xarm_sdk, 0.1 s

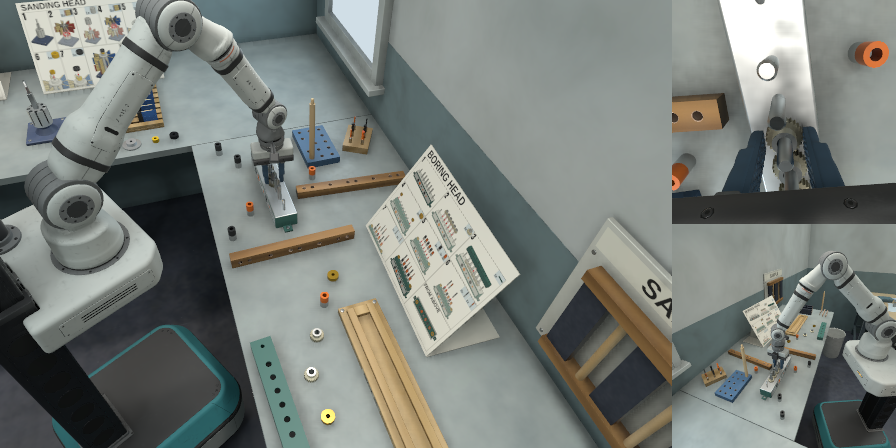R 570 -29 68, 0 0 -100, -86 51 0, 32. Base. Camera -95 -858 1019, 51 45 -73, 69 -72 4
arm.set_servo_cartesian([570.0, -28.9, 68.0, 179.8, -0.2, -121.0])
arm.set_gripper_position(247)
base.move(0.0, 0.0, 0.0)

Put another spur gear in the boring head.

arm.set_servo_cartesian([570.1, -28.8, 76.7, 179.9, -0.2, -121.0])
